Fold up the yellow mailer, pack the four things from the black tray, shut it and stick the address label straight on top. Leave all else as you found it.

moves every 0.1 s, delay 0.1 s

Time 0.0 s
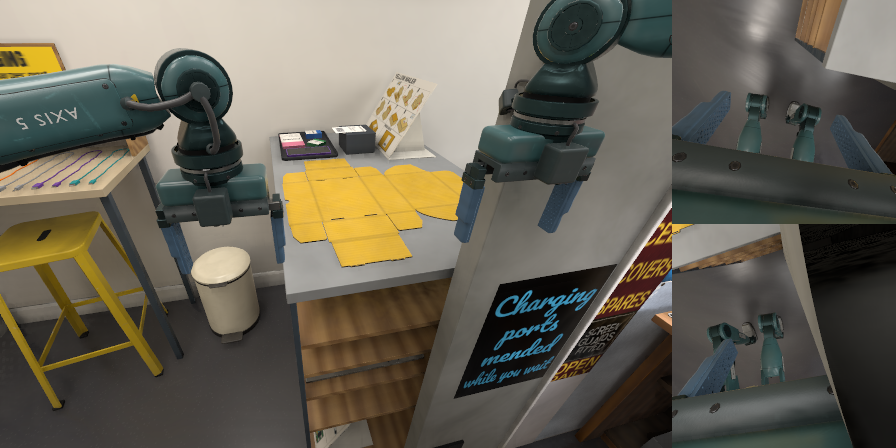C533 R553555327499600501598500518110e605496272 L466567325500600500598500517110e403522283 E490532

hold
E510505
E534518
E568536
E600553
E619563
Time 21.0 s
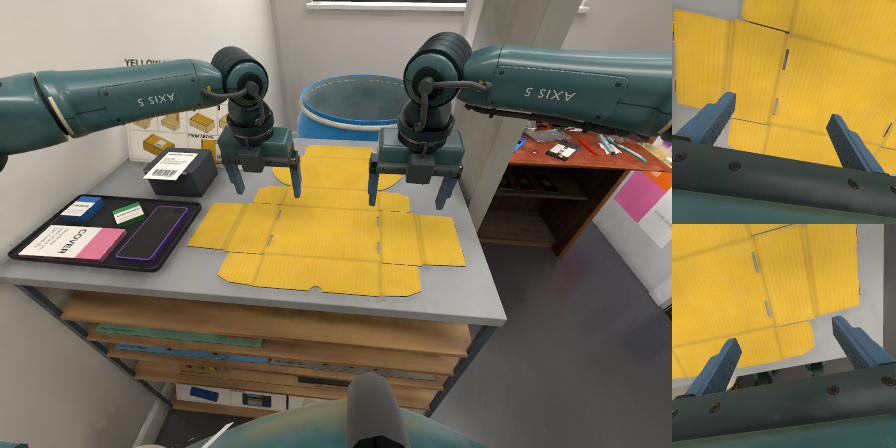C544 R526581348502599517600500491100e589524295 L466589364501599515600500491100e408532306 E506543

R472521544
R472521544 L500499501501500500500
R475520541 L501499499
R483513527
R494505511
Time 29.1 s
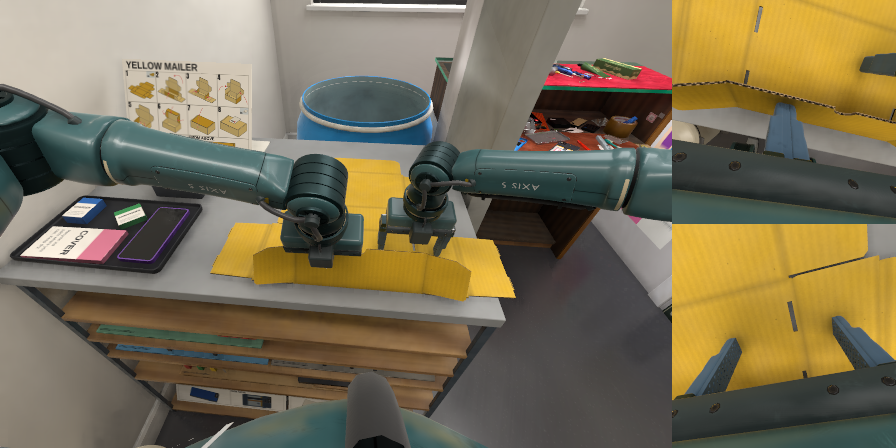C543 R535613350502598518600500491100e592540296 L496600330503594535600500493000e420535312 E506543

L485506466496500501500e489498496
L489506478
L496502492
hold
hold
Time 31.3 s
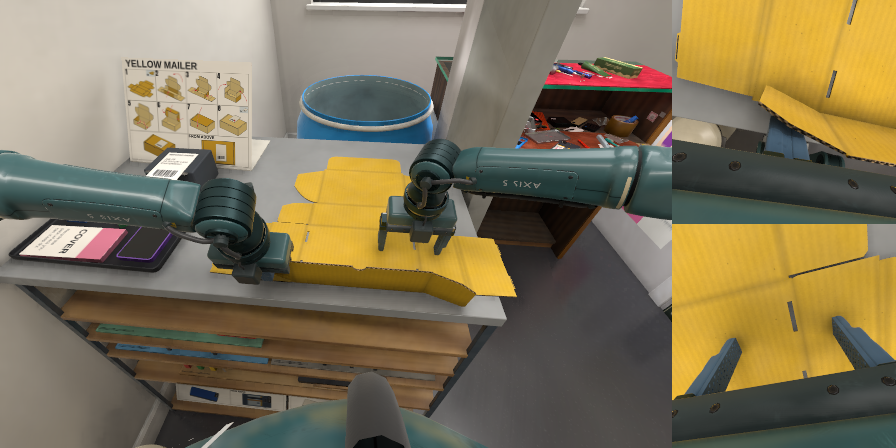C543 R535612350502598518600500491100e592540296 L470609331503595530600500491000e396538300 E506543

L523501524490500501500
L529501517487500501500
L533501508486500501500e538500519
L534502499486500501500e539501517
L536500491489500501500
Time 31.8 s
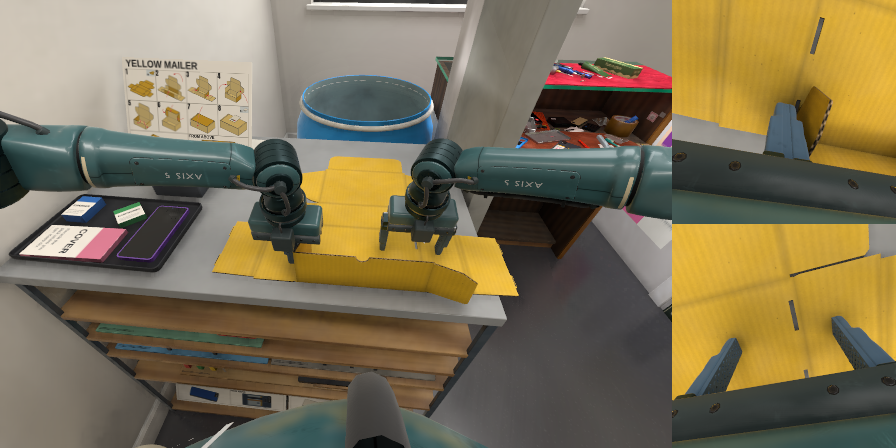C544 R536612350502598518600500490099e593540296 L484609339502600508600499490000e414538310 E506543

L528501483492500502500
L520501480496500501500
L514500483
L507497502
L501493523
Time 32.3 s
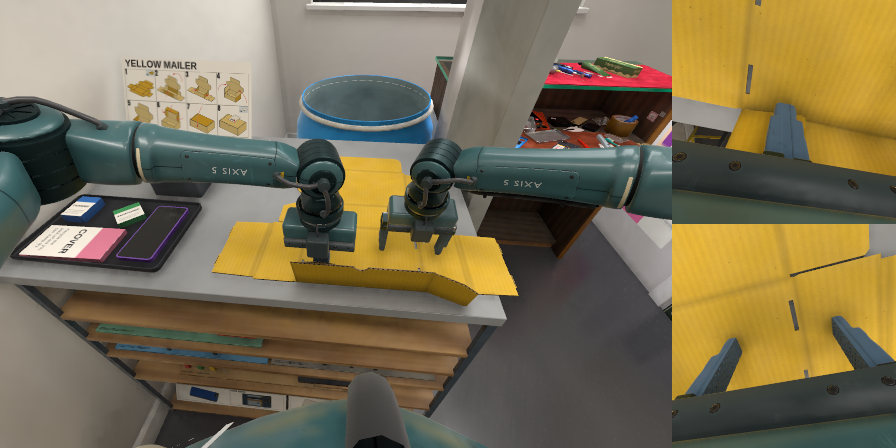C544 R536612350502598518600500491099e592539296 L494609332500600501600500491000e422539313 E506543

L496493539
L492494545499500499540
L486496547499500499540
L481498547500500499540
L474500544500500497540
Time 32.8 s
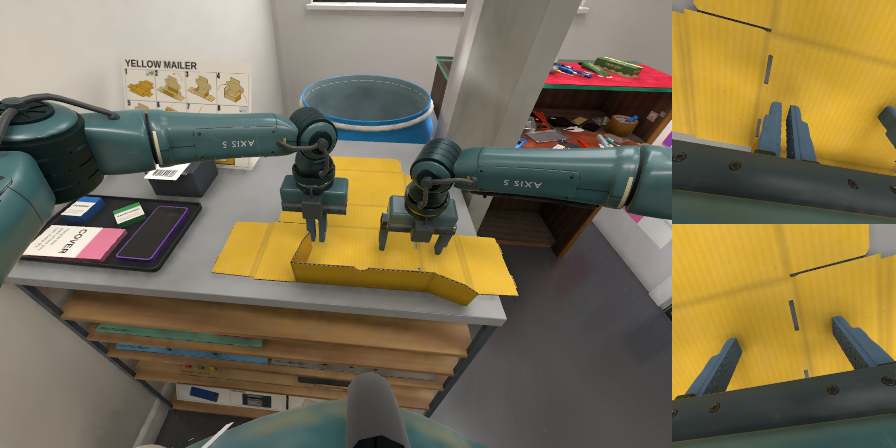C544 R536612350502598518600500491099e592539296 L490606352501600499600499491012e425539313 E506543

L468502541500500496534
L464503539500500495500
L467504536500500496500
L476511527500499497500
L487517516
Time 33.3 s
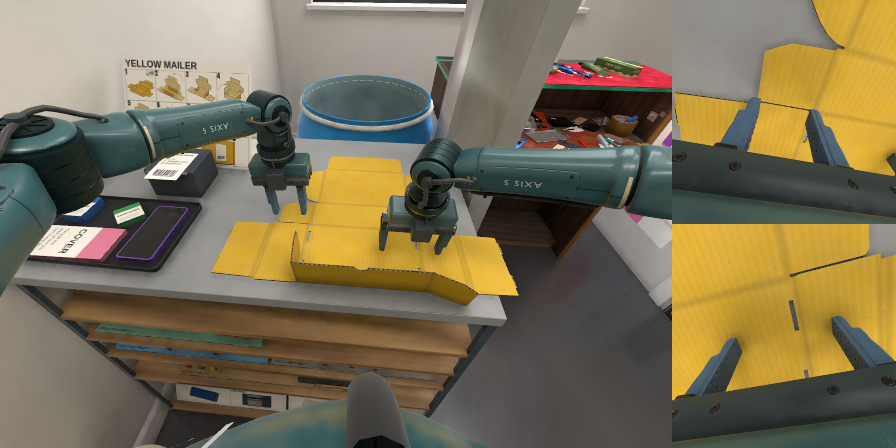C544 R536612350502598518600500491099e593539296 L473608372508600499599492491051e424543313 E506543

L495516507
L498511503
L501508501
L501507500
L504505500
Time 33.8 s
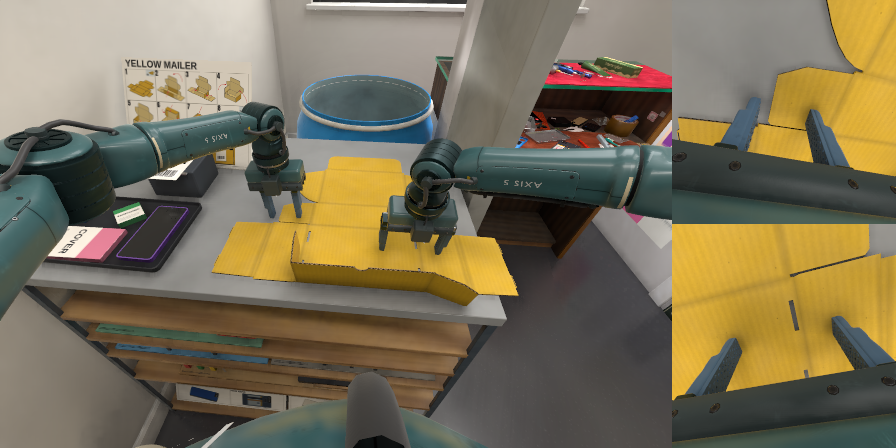C544 R536612350502598518600500491099e592539296 L472613374509600499599491491051e425546313 E506543

L508504500
L511504500
L513503499500501499500
L510498499
L507491499
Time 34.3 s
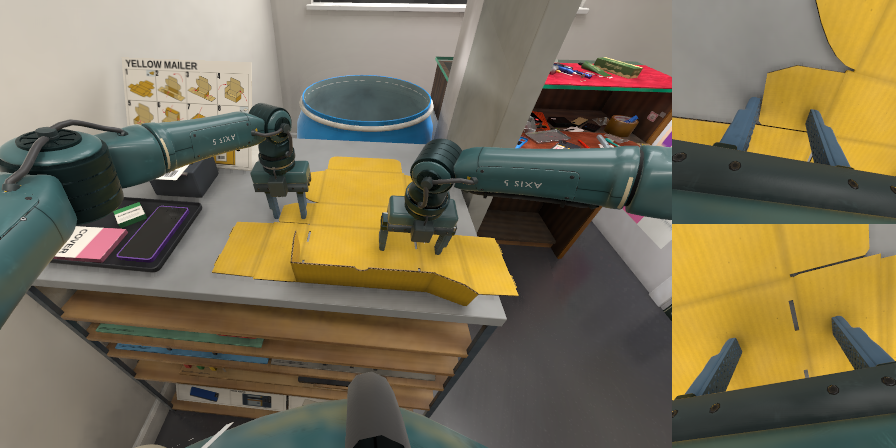C544 R536612350502598518600500491099e593539296 L474613374507600500599493491052e427546314 E506543

L507483500
L510480500
L516477499
L522477498
L531482497
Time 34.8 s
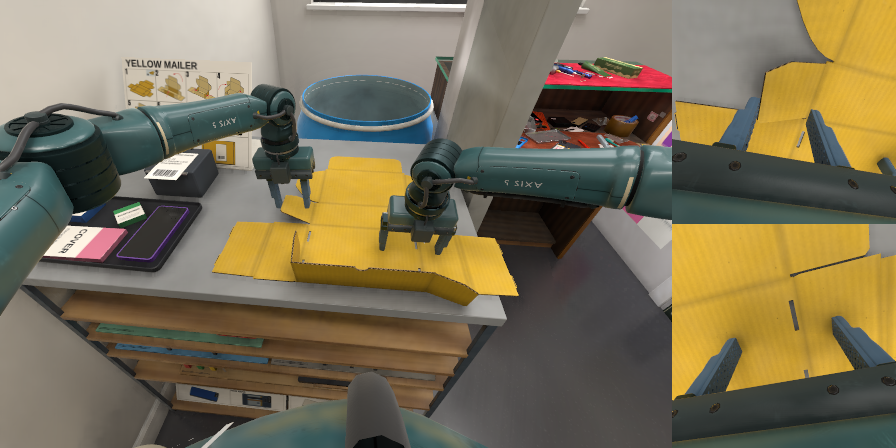C543 R536612350502598518600500490099e593540296 L478602374507600500599493491052e429541314 E506543

L537492497
L541502497
L542512496
L541524496
L534534497
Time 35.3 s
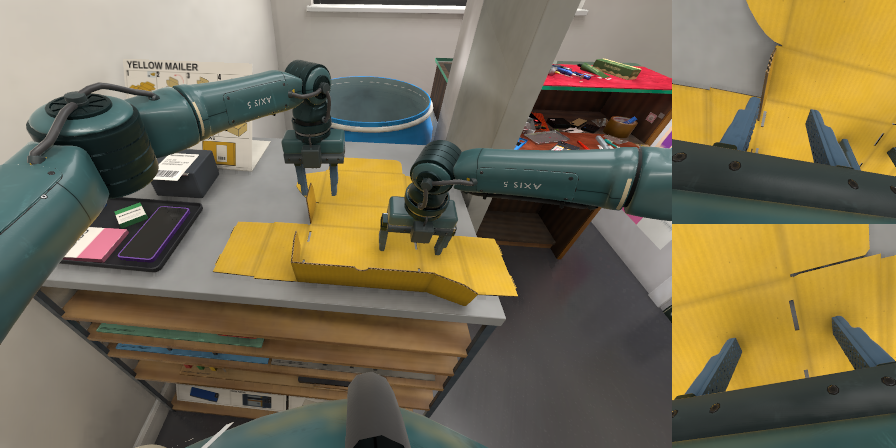C543 R536612351502598519600500490099e592540297 L493596373506600501599494491050e440538316 E506543

L521539499
L507538501
L510517501
L508512500
L505512500
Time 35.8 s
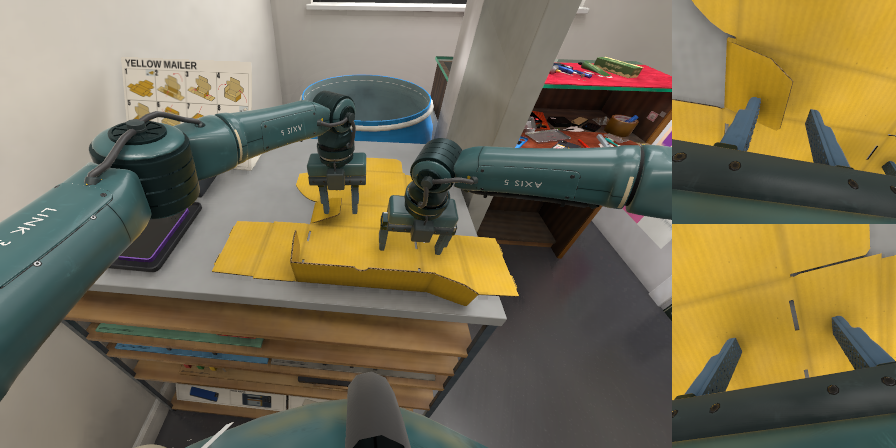C543 R536612350502598518600500490099e592539296 L503608371508600499599492491051e450545315 E506543

L503512501
L501508501
L500504501
L500503501
hold
L499501500500500500514
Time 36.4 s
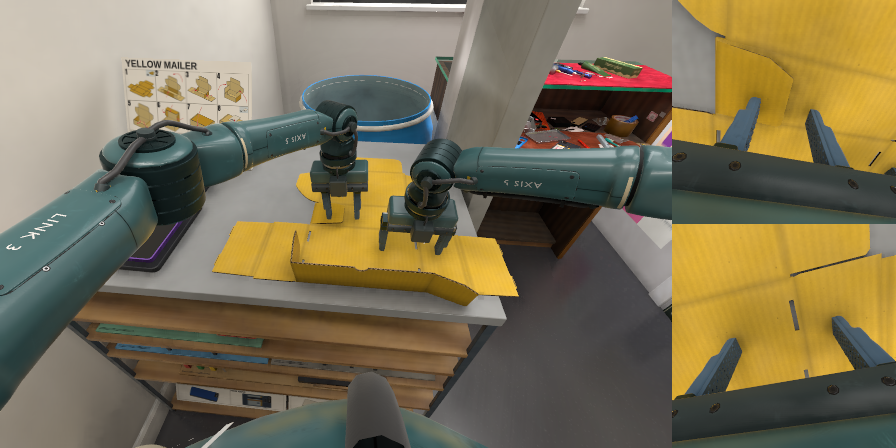C543 R536612350502598518600500490099e592540296 L504611371509600499599491491051e451547315 E506543

L495492494502500503500
L489482488504499506532e475478503
L484481484505499506500
L481487481505500504500
L479495480505500502500
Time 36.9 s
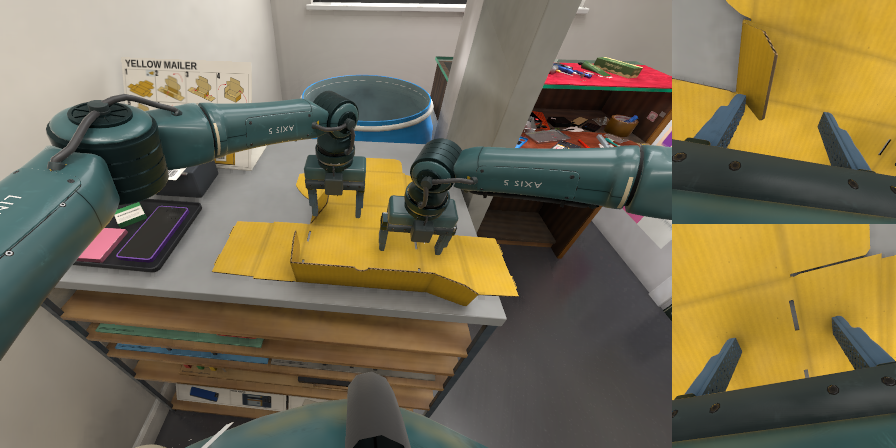C543 R536612350502598518600500490099e592539296 L499605366502600506600499491084e442540316 E506543

L478499480504500500500
L477501479504500499500
L478502478506500499500
L483504475509500500500
L488506472512500500500
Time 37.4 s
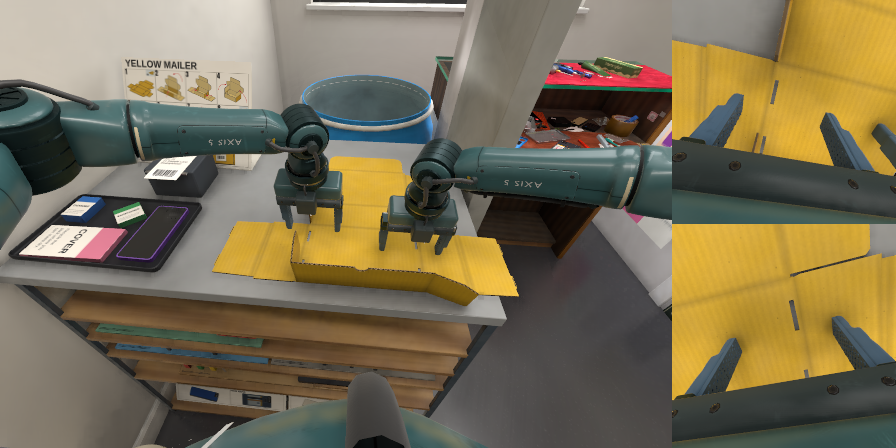C543 R536612350502598518600500490099e593540296 L488604354502599517600500491085e422535312 E506543

L490507471513500499500
L490507474513500498500
L493512486510500499500
L495517500506500500500
L498515513502500500500
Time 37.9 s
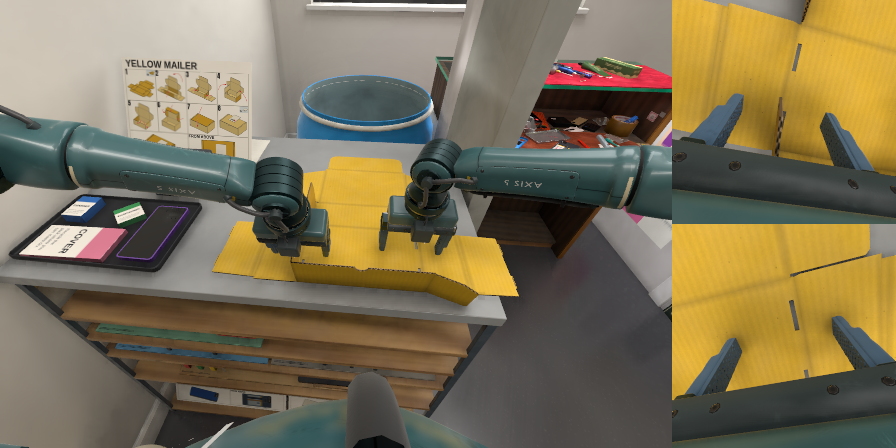C543 R536612350502598518600500490099e593540296 L483608343503593538600500491085e410534308 E506543

L501508519
L502506518
L502508513
L501511507
L500512503
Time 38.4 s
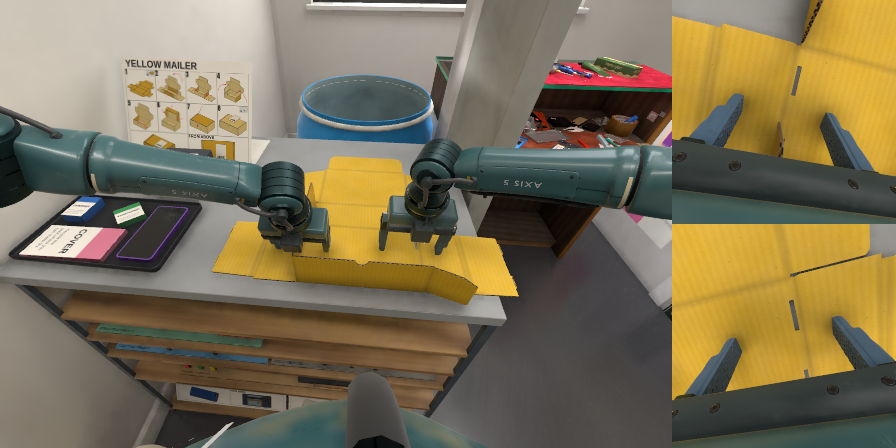C543 R536612350502598518600500490099e592540296 L483612350504592539600500491084e412537309 E506543

L499513501
hold
hold
R502490493498499500460
R506469486498499500460
R509455478498500500460
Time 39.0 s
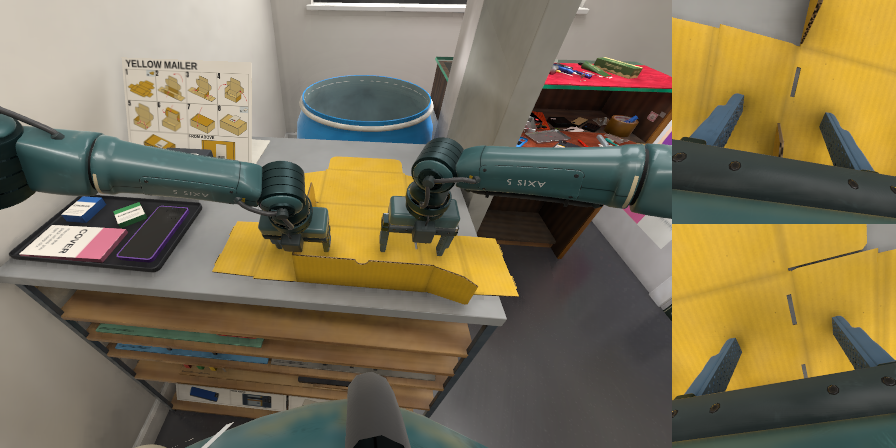C544 R536609348502599517600500491096e593539296 L483612350504592538600499491084e412538309 E506543

R510457468496500500460
R510465462495500500460
R510471458495500501460
R510484452496500500460e524488478
R508497450498500500460e522493479
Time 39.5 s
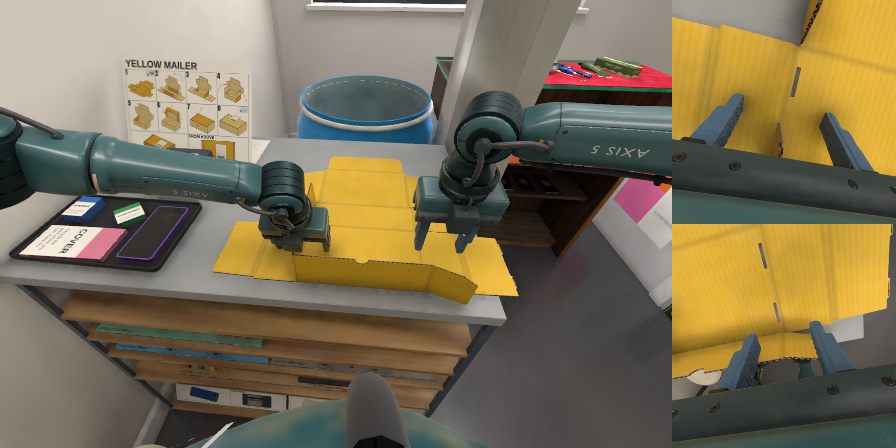C543 R541590330501599512600500491051e604529287 L483612350504592538600499491084e412538309 E506543

R506512455500500500460
R505524465502501500463
R504537479503500499500
R504542493504500499500
R508533510503500500500
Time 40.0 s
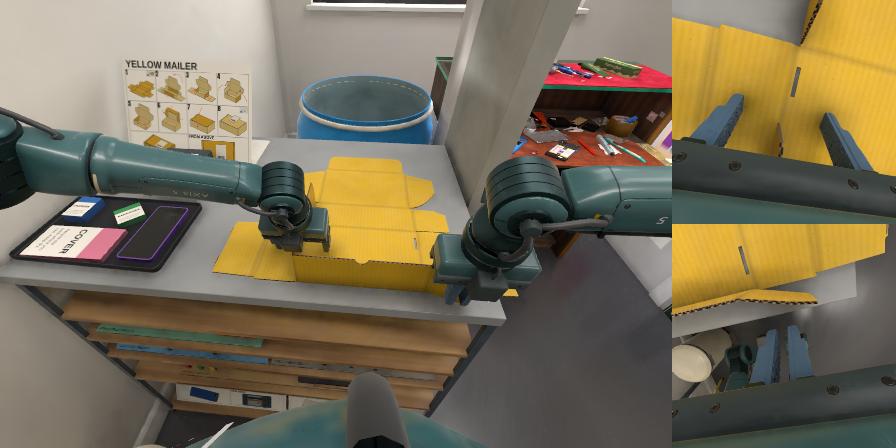C543 R544603312502599516600499491001e613533280 L483612350504592538600499491084e412538309 E506543

R513519524
R514509533
R511506534499500500500
R503503535498500500500e488498512
R493502534497500500500
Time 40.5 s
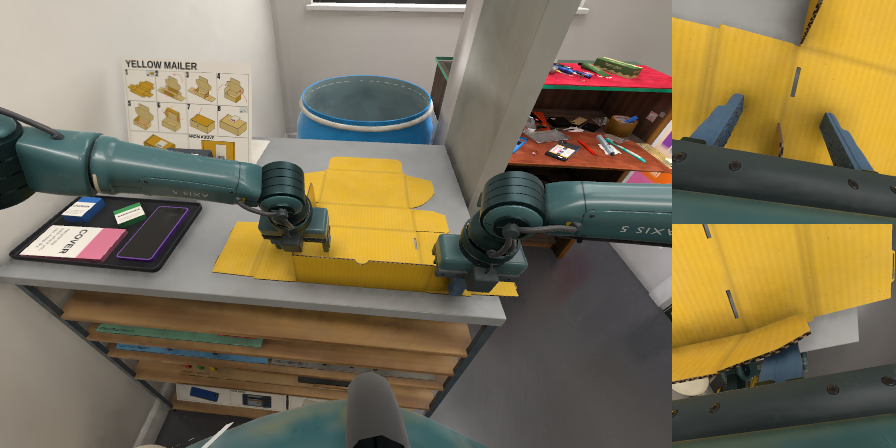C543 R549609326502599516600500491000e612536282 L483612350504592538600499491084e412538309 E506543

R483501530495500500500
R476501524493500501500
R470501516493500501500
R466502507493500501500
R466502497494500501500
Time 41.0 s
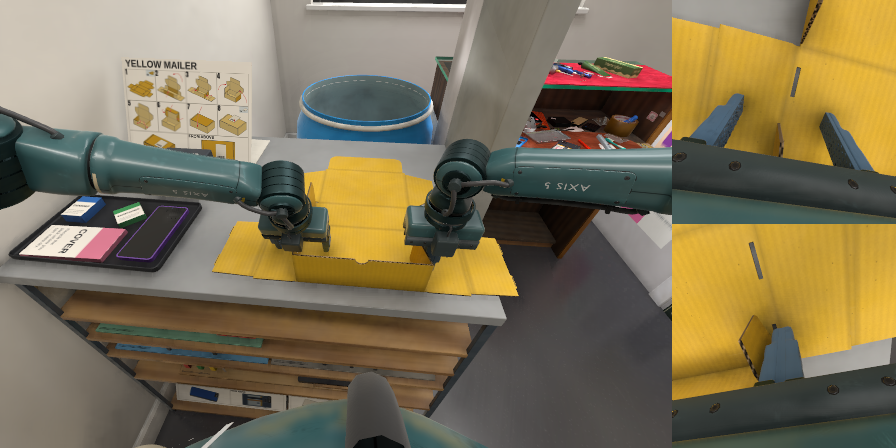C543 R537609336501600505600500491000e598537293 L483612350504592538600499491084e412538309 E506543

R470501489495500500500
R476501485
R482501486
R494497504
R503494522
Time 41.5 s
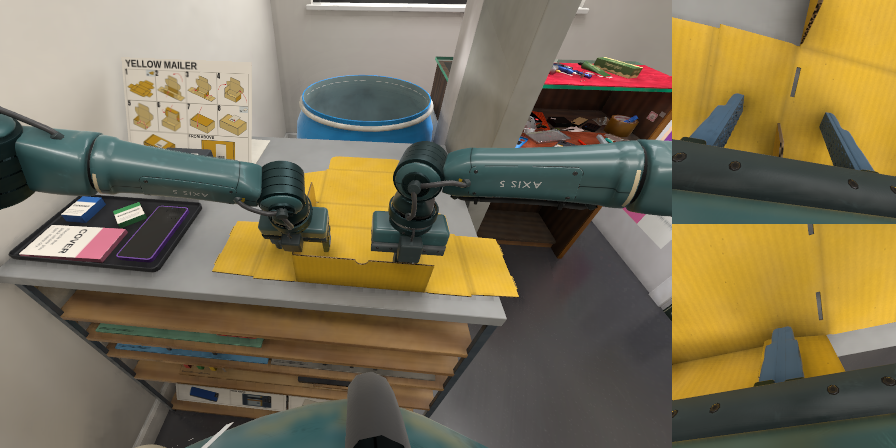C543 R526609331501600501600499490000e591537296 L483612350504592538600499490084e412538309 E506543

R512493537
R516495543499500501540
R522497544499500501540
R528499542500500501540
R534500538501500503540
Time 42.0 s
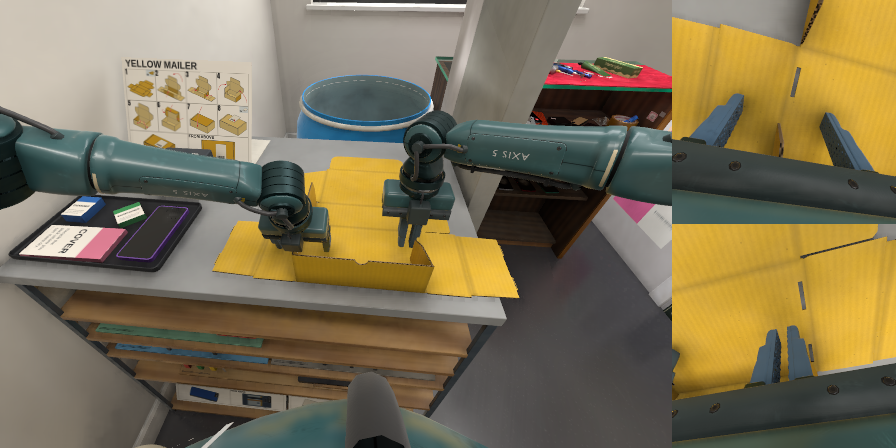C543 R535605351499600500600501491018e587539298 L483612350504592538600499490084e412538309 E506543

R538502534501500504532
R541504532501500504500
R539505530501500504500
R529511522501500503500
R516517513
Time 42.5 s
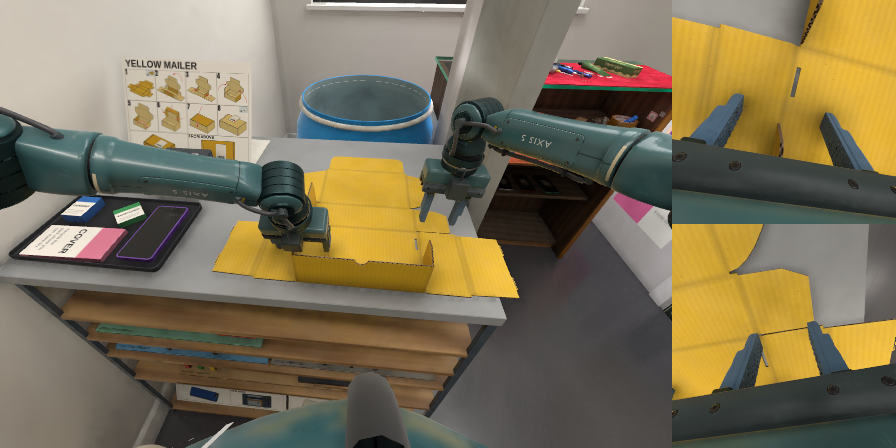C543 R553606365492600501599508491050e589542298 L483612350504592538600499490084e412538309 E506543

R505516506500500501500
R501511503
R500509501
R499507501
R496506501
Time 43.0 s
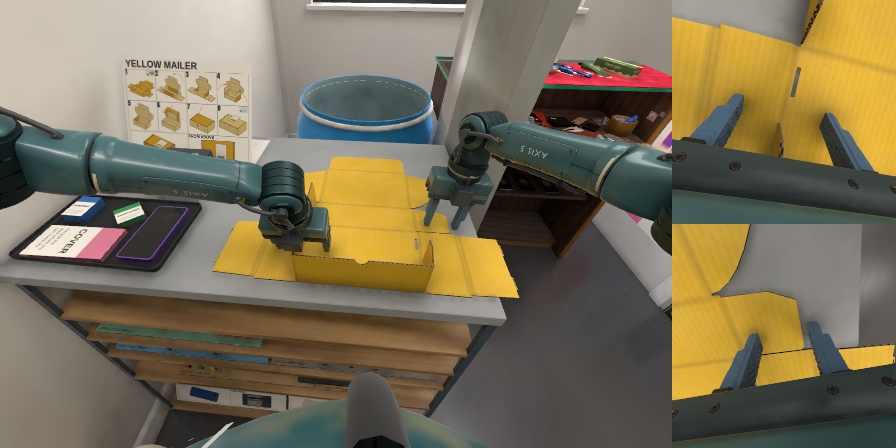C543 R556612367491600501599509491050e588546298 L483612350504592538600499490084e412538309 E506543

R492504502
R489504502500500500500
R487505502
hold
hold
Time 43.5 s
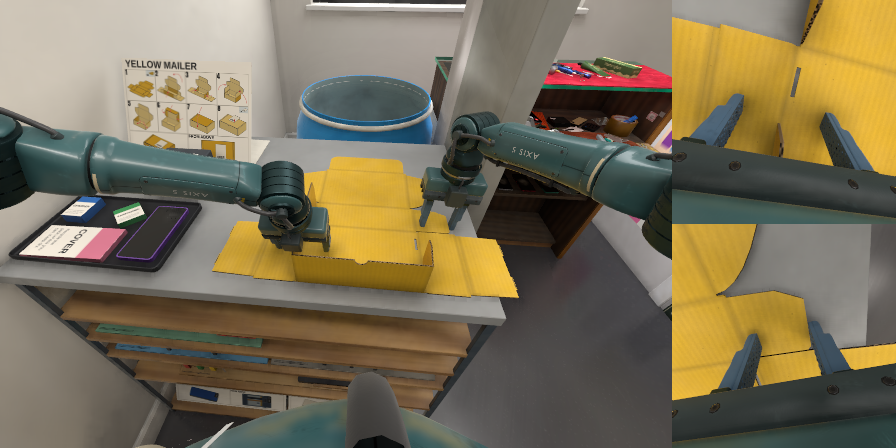C543 R554613368493600501599507490052e586546299 L483612350504592538600499491084e412538309 E506543

R492504501
hold
R492503501
R491497502
R491490502
R489484501
R487481500e499487501
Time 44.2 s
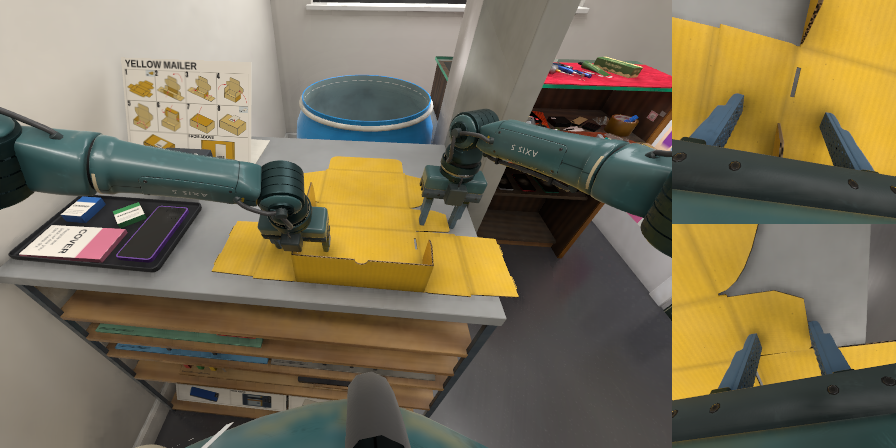C543 R553610368494600501599507490052e586544299 L483612350504592538600499491084e412538309 E506543

R482479501
R475478502
R467484503
R461493503
R458504503
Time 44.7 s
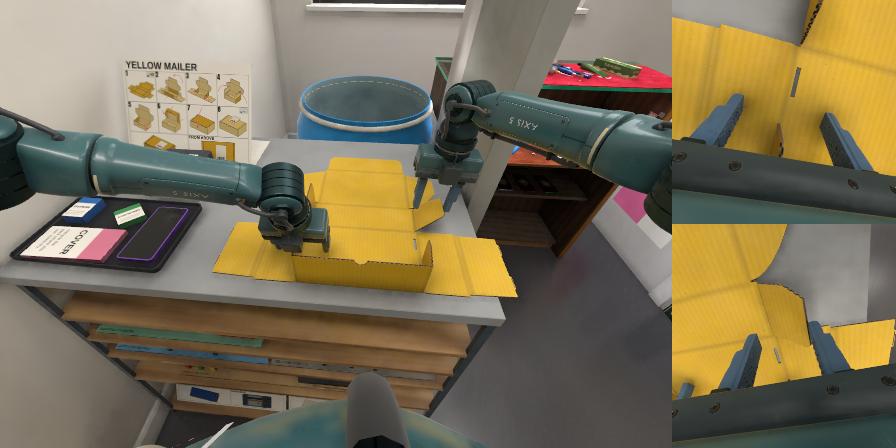C543 R547599369494600502599506490053e582539301 L483612351504592538600499491084e412538310 E506543

R456514503
R460526503
R468535502
R481538501 L499512501500500501500
R490535501
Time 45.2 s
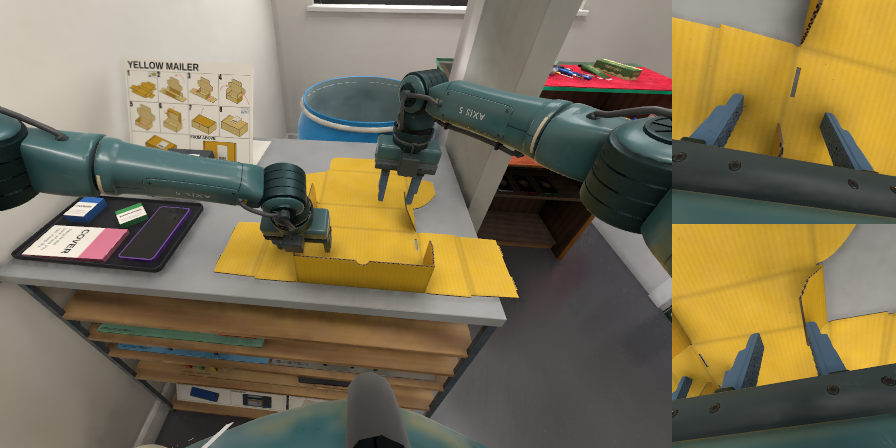C543 R528598371493600502599507491049e568539304 L484612351504592539600499491084e413538310 E506543

R490516503
R493512502 L499512501
R496512502
R498511502500500500496
R504499502500500499500
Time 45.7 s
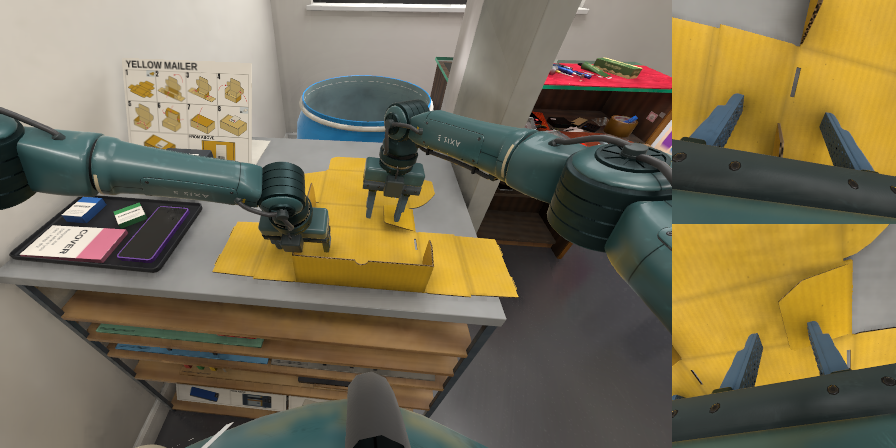C543 R524609370492600501599508491050e564545304 L483612350504592538600499491084e412538309 E506543

R511486503499500497496
R518480505499500497496
R521483506499500497496
R526487507500500497496
R528489507500500497496
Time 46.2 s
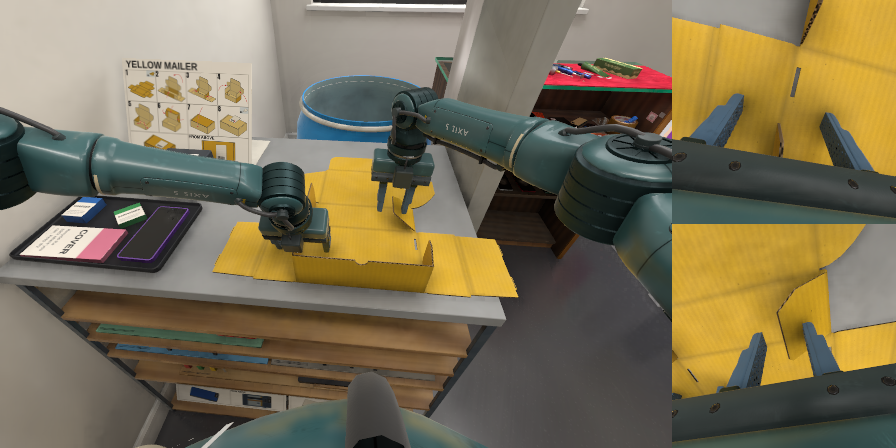C543 R530604372496600501599504491041e565542304 L483612350504592538600499491084e412538309 E506543

R528491508499500497496
R526492508499500498496
R516496505500500499496
R507499502500500499496
R500501501500500499496
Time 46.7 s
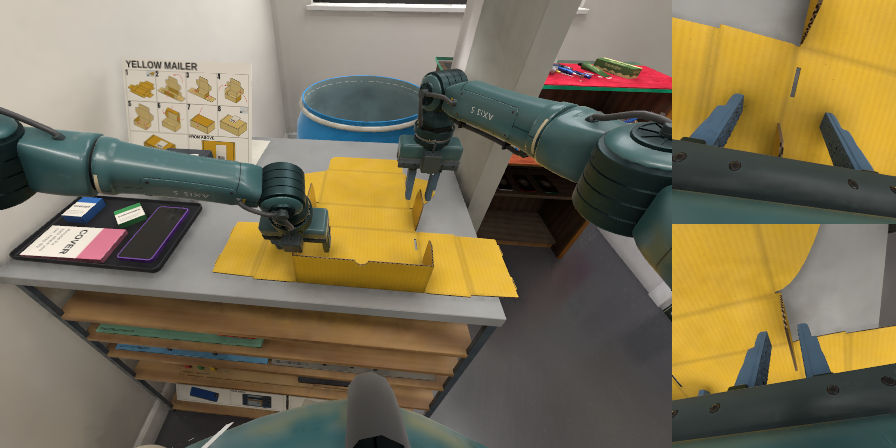C543 R543598374500600501600500491029e568540304 L483612350504592538600499491084e412538309 E506543

R499502502500500500496
R500502502499500500496
R500502501499500500496
R499502501500500500496
R501502501500500500496
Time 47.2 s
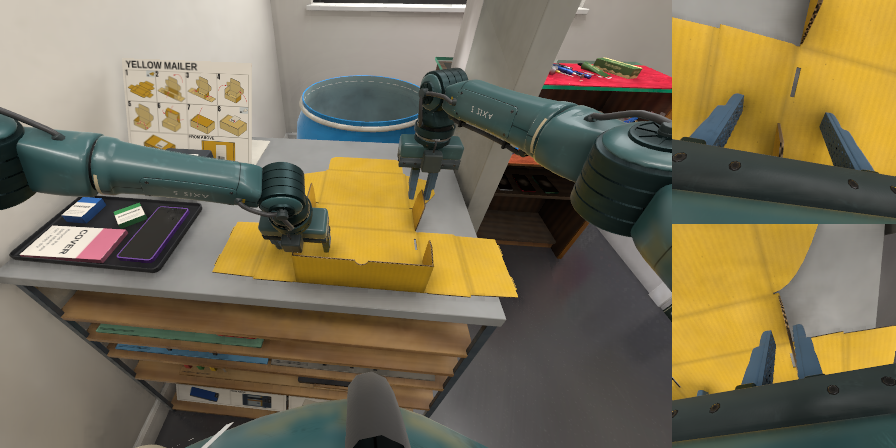C543 R543598374500600500600500491021e567540304 L483612350504592538600499491084e412538309 E506543

R501501501500500500496
R500501501500500500496
R500501502500500500496
R500502502499500500497
R499502501499500500497
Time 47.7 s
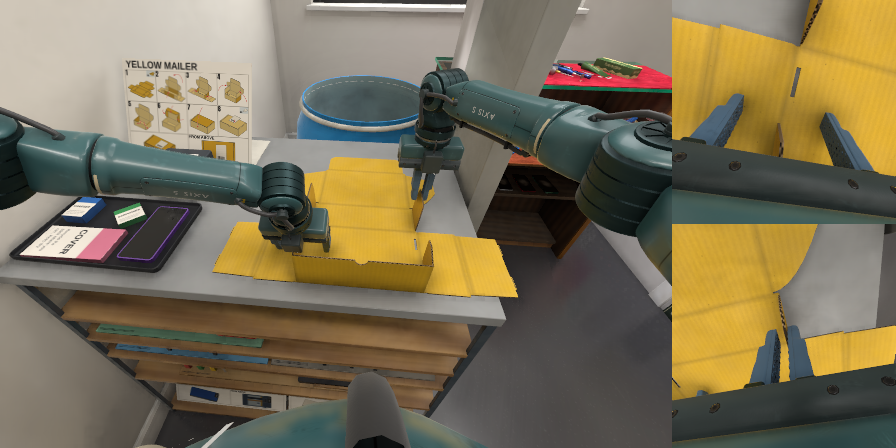C543 R543598374500600501600500491010e568540304 L483612350504592538600499491084e412538309 E506543

R499502501
R501501502500500500497
R501501502
hold
hold
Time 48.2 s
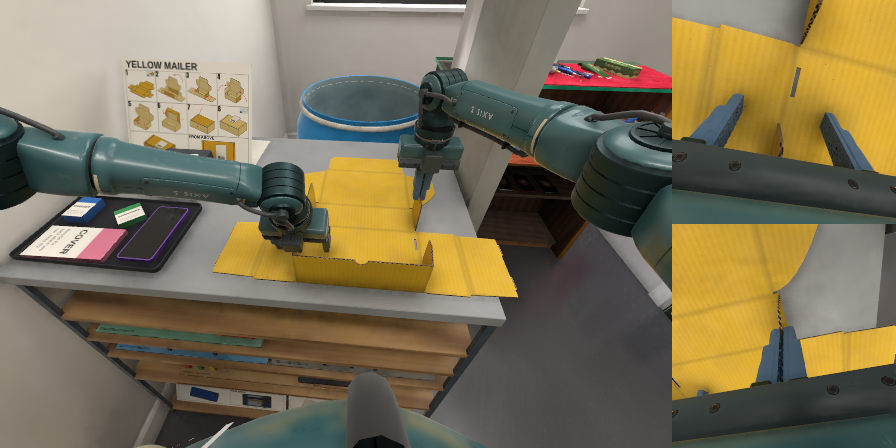C543 R543598374500600500600500490002e568540304 L483612350504592538600499491084e412538309 E506543

hold
R500501502500500500505
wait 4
R500498496
R499495490
R499493484
R498493482499499500505
R497494480
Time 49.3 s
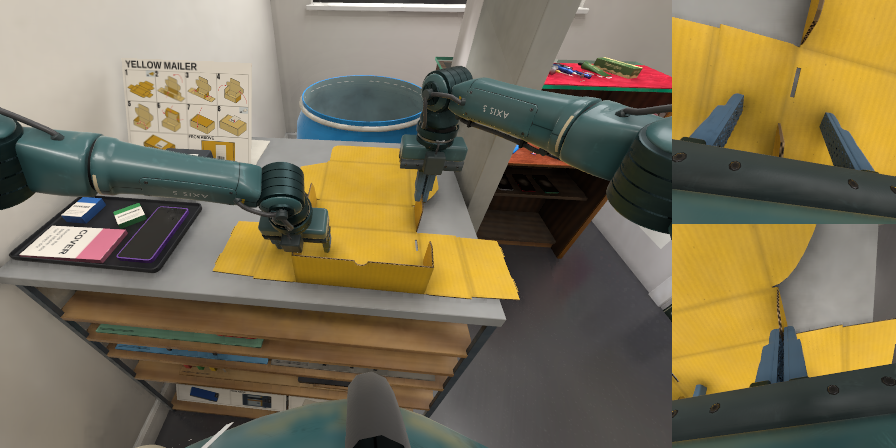C543 R543596370501600502599499490003e574538303 L484612350505592538599499490085e412538309 E506543

R496496478498499501500
R495498476497499501505
R494500475
R494503476
R495507476498498501505e514498494
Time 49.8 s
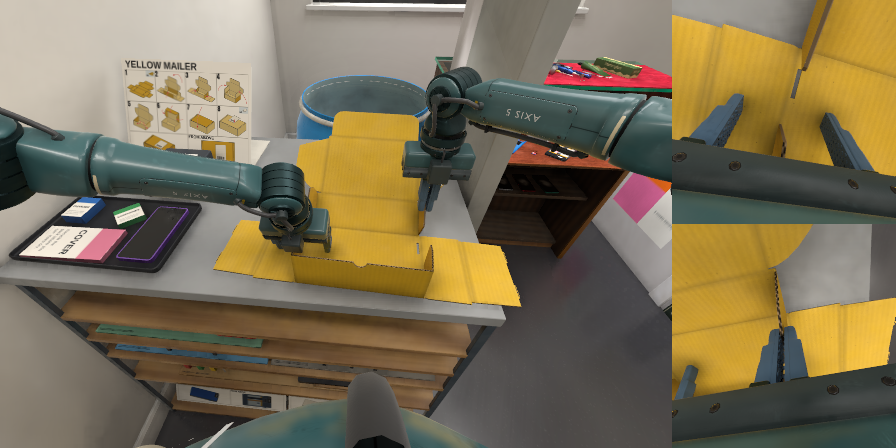C544 R542594360501600502599499489004e585534299 L484612350505592539599499489085e412538309 E506543

R495511476e513499494
R495513477497499501500
R496516479
R496519482
R496521487
